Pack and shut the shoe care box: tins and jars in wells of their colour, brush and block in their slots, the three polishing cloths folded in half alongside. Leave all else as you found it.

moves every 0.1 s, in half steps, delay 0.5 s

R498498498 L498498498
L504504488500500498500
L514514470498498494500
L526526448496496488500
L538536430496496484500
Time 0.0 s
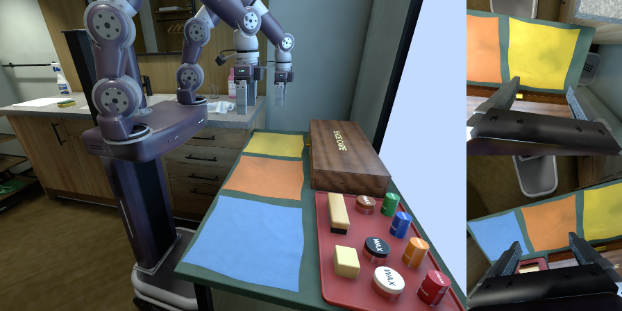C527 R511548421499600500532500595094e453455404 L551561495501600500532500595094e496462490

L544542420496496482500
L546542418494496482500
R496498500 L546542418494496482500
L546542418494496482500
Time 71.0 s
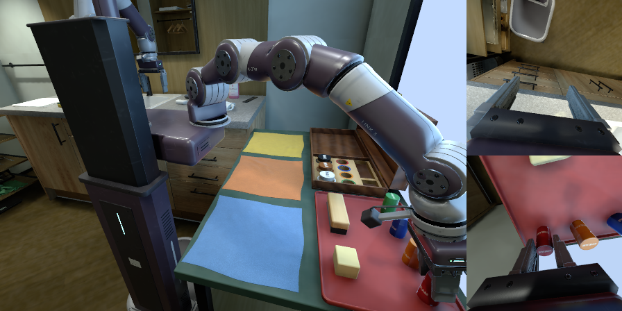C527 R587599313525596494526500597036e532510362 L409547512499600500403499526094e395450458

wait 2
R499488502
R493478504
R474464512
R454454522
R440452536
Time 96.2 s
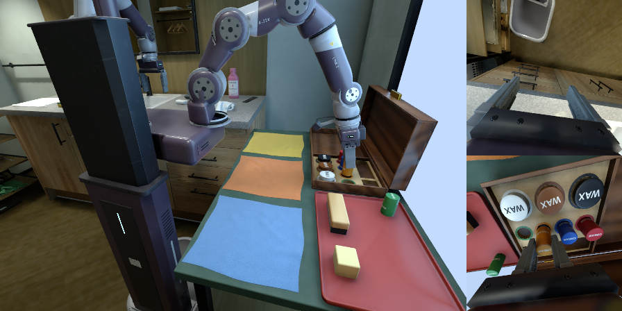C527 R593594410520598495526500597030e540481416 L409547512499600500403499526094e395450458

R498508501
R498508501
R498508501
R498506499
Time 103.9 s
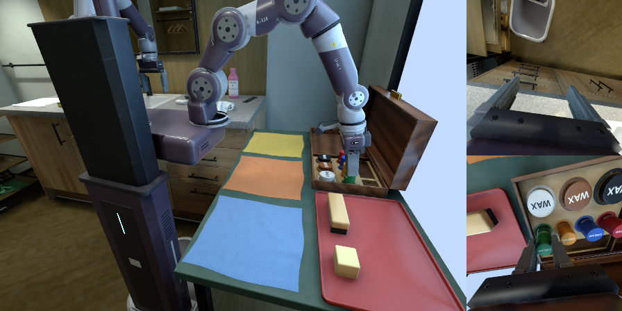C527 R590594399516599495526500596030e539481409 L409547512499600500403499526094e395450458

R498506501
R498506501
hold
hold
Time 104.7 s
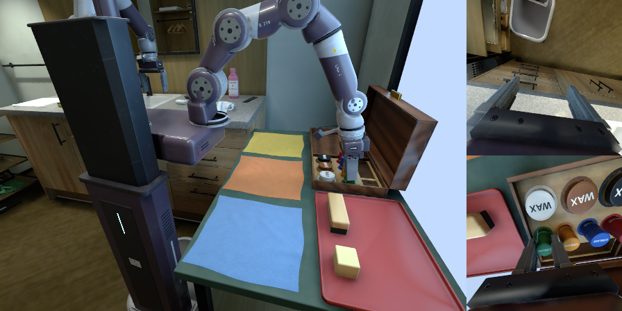C527 R590598399516599495526500596030e541483409 L409547512499600500403499526094e395450458

hold
hold
hold
R498484501
R498468501
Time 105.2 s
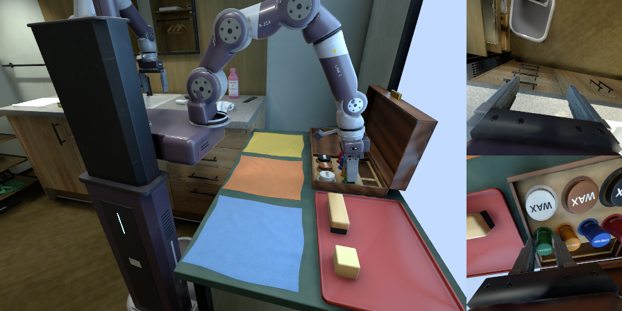C527 R590598399516599495526500596036e541484409 L409547512499600500403499526094e395450458

R495450497500498500500
R494440493500492500503
R490452486499482502500
R484472480497472503500
R483488476497468505500
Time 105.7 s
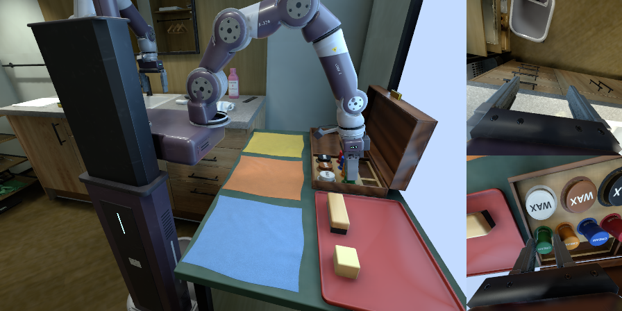C527 R590596399516599495526500596036e541483409 L409547512499600500403499526094e395450458

R482494474497468505500
R482498474499468502500
R481500476499466502504
R481500476497466505500
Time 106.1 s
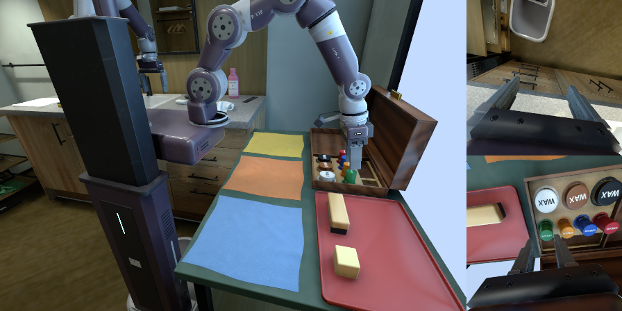C527 R588586397516599496517501598039e536476409 L409547512499600500403499526094e395450458

R480500475497468505500
R482500474497468503500
R480500475497468503504
R481500476497468503500
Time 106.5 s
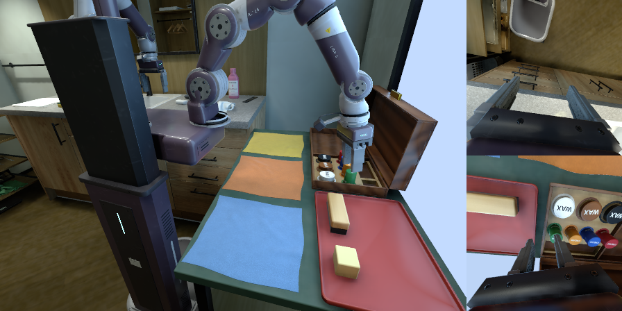C527 R585585392515599499493502600041e533475405 L409547512499600500403499526094e395450458

R481500476497468503500
R483500476497468503500
R482500474497468505503
R480500475497466505500
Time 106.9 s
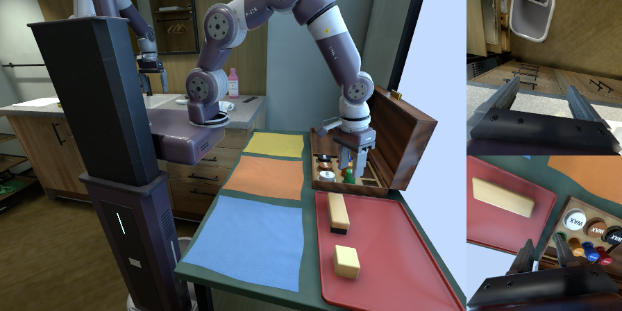C527 R581586386512599500468503595047e532475402 L409547512499600500403499526094e395450458

R481498476497468503500
R481498476497468503500
R480500475497468503503
R482500474497468505500
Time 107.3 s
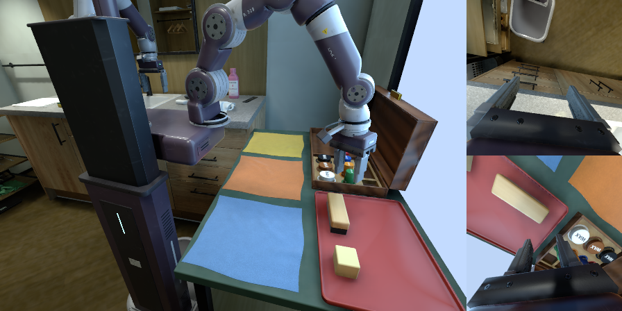C527 R578586381509600501446504584050e531475398 L409547512499600500403499526094e395450458

R482500474497468505500
R483500476497468503500
R481500476497468503504
R481504476497468503500
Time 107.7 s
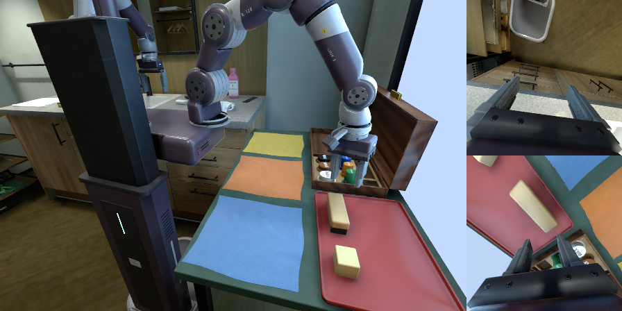C527 R574586376506600502427503568053e530475395 L409547512499600500403499526094e395450458

R481510476497468503500
R484528480499472502500
R489542484499480502500
R493548492
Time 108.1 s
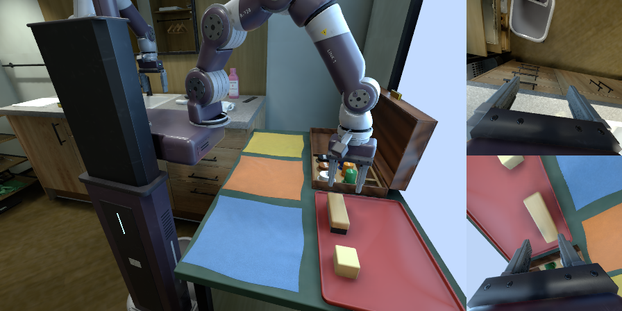C527 R570587370503600501413502549057e529476392 L409547512499600500403499526094e395450458

R497546497498496501500
R498536501
R499524502
R499512502
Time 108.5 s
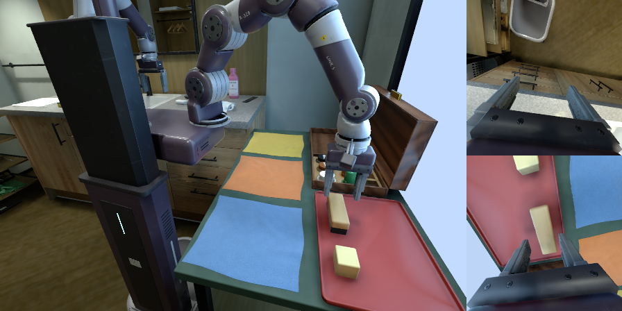C527 R567591365501600501404500529057e529478389 L409547512499600500403499526094e395450458

hold
hold
hold
hold
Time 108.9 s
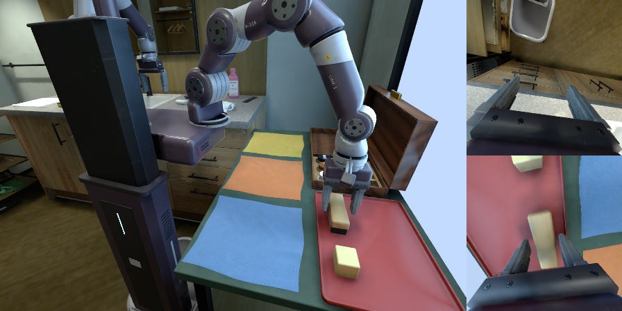C527 R567600364500600500403500526057e533485386 L409547512499600500403499526094e395450458

R498498501500500500494
hold
R499498502500500500494
hold
R498498501500500500494
R498498501
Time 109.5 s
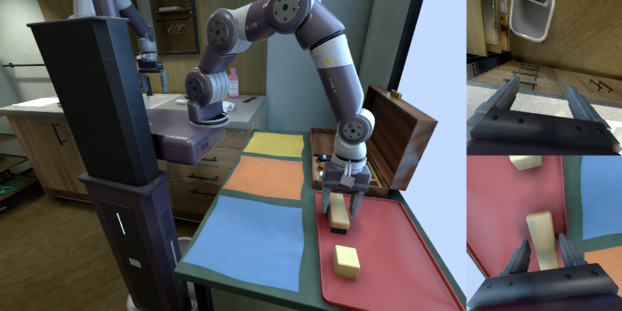C527 R566602364500600500403500526057e534486386 L409547512499600500403499526094e395450458

R498498501499502498494
hold
R498498501500500500494
hold
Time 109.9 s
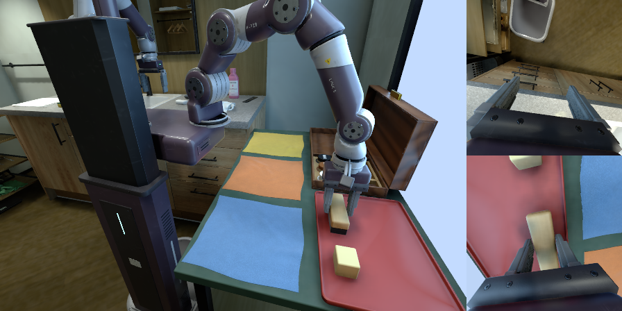C527 R566602365500600500403500526040e534486386 L409547512499600500403499526094e395450458

hold
R501484502
R502468501
R504454501
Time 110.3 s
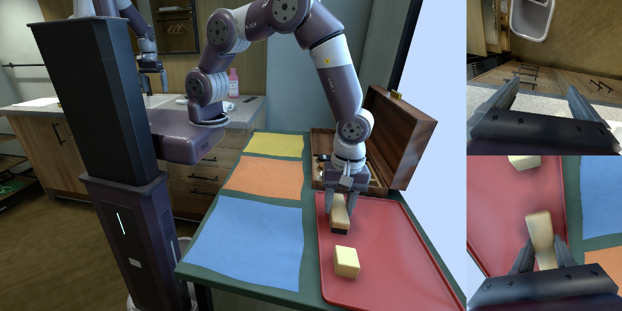C527 R566602364501600500404501527039e533486386 L409547512499600500403499526094e395450458

R507444502
R516438512
R527440528
R540458551
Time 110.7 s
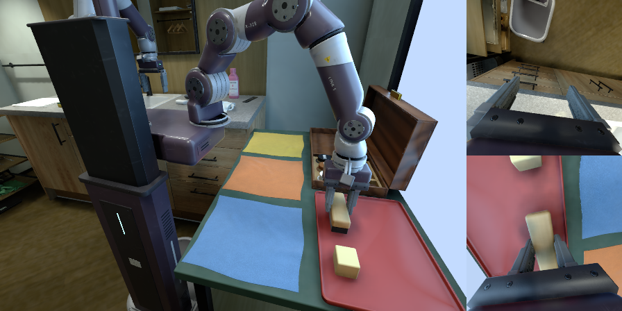C527 R567600364500600500404500526039e533485386 L409547512499600500403499526094e395450458

R552480572
R559492583
R562496584
R562496584
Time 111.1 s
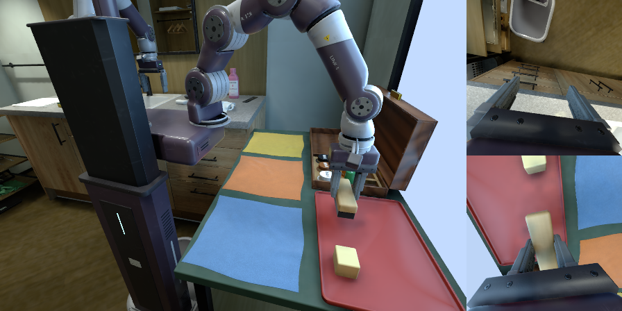C527 R569588366501600500404501526039e530479389 L409547512499600500403499526094e395450458

R560496585
R560496585
R560498585
R557498583
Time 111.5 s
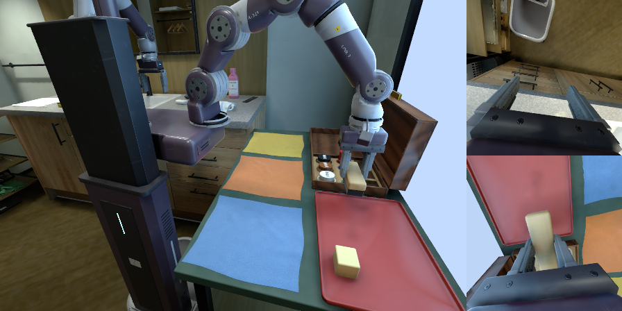C527 R581584381499600500404500526039e534477398 L409547512499600500403499526094e395450458

R559498581
R557506575
R549518563
R536530539
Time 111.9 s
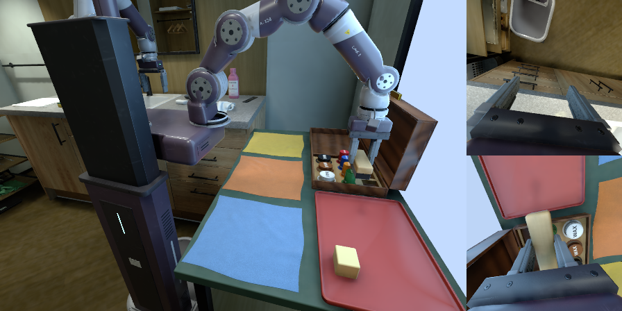C527 R594584398499600499403500526039e541481407 L409547512499600500403499526094e395450458

R523538521
R511540509
R502536501
R499526498
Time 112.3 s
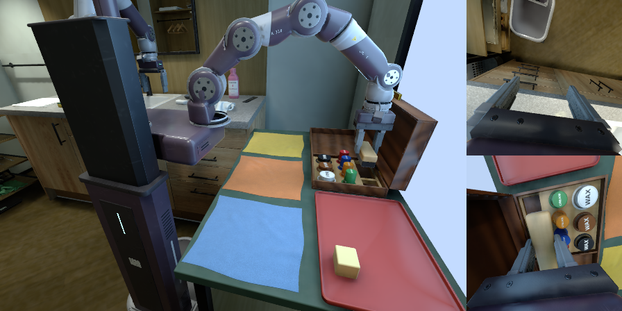C527 R606585415499600499403500526039e548488416 L409547513499600500403499526094e395450458

R499516498
R498508501
hold
hold
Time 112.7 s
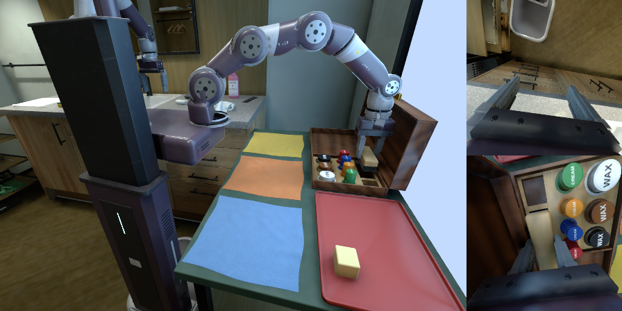C527 R611593419500600500403500526039e553496419 L409547512499600500403499526094e395450458

hold
R501498502
R501500504
R501502504
